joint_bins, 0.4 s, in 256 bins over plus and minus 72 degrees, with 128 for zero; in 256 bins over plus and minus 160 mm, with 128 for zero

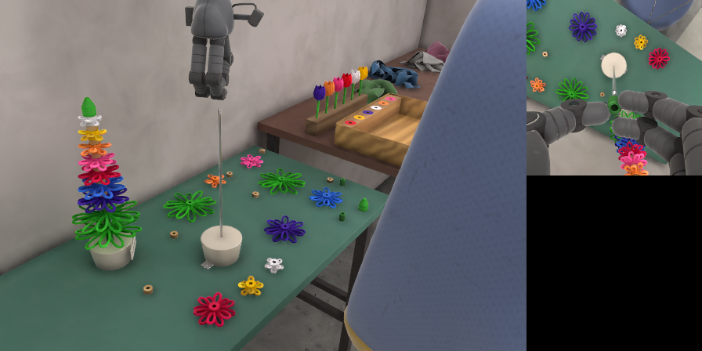R joints 131 13 -106 116 -66 33 64, 576 93 381, -1 0 -100, -64 77 0, 4, tips 0 -16 159, 15 13 160, -15 8 159. Torso joints 592. Camera -119 553 674, 67 -56 -49, -63 -78 3

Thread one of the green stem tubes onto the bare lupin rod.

126 128 127 129 129 125 129 0 128 128 128 128 128 128 128 128 128 128
